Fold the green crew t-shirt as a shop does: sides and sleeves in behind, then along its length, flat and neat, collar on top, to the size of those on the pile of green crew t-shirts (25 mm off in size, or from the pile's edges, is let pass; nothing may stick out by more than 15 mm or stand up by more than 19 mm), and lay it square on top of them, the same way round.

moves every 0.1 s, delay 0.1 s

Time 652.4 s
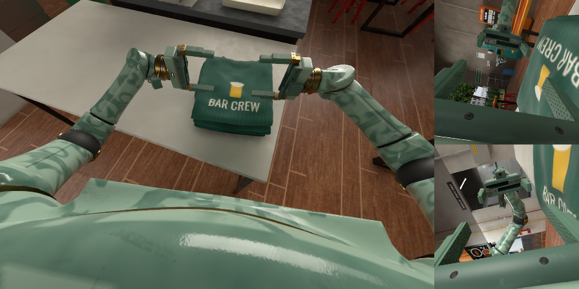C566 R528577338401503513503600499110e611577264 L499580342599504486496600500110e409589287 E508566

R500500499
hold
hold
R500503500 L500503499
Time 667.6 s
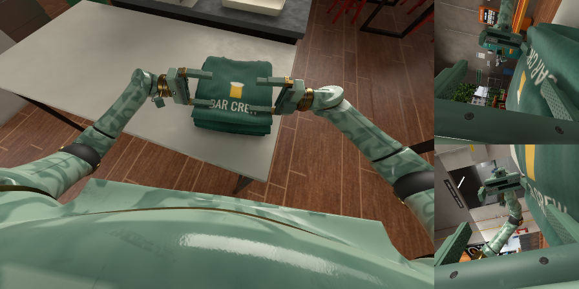C566 R527588331401503513503600501108e612582258 L497590335599503487497600500108e408594280 E508566

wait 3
R500502501 L500502500
R500497501498500500500 L500496500
R500491500 L500491500
R500486500499500500500 L500486500500500500500
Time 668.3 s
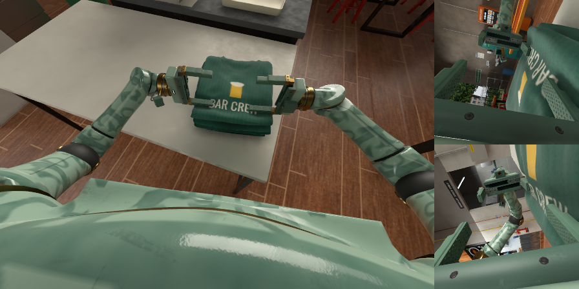C566 R527586330401504513504600499110e613581257 L497588334599503487497600500110e407594279 E508566

R500484499 L500483500
R500485501 L501485500
R500489506 L501489505
R501493513 L502493513500500501500
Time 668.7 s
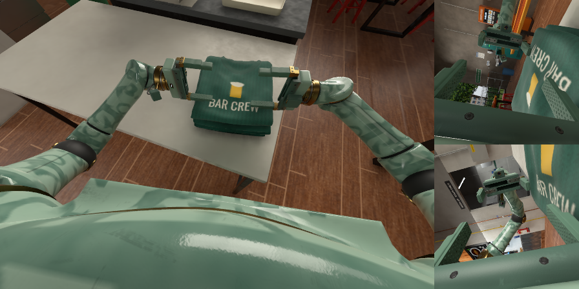C566 R527580331401504513504600499110e614579259 L497582335599503487497600500110e406592282 E508566

R504496528 L503496528
R506497540 L505497540
R505499535499501500500 L505498534
R503501521 L503500520
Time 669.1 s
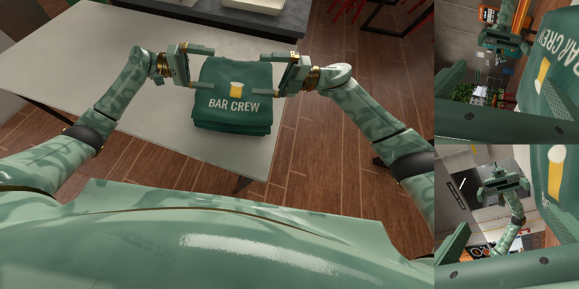C566 R529579344401504513503600498110e608576268 L499581348599504486496600500110e413587291 E508566

R501504508 L501504507
R500508502 L500509502
R500512500 L500513501
R500514499 L500513500
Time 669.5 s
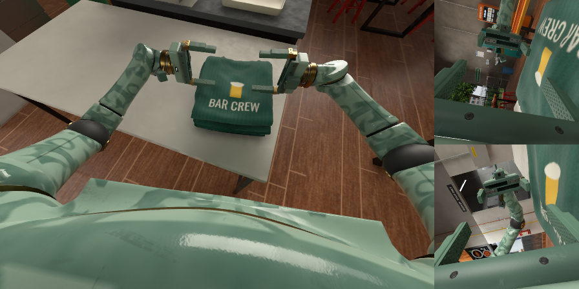C566 R530582347401504513504600498110e606577270 L499584351599504487496600500110e415587293 E508566

R500513499 L500513499
R500510499 L500510499
R500506499 L500506500
R500503499
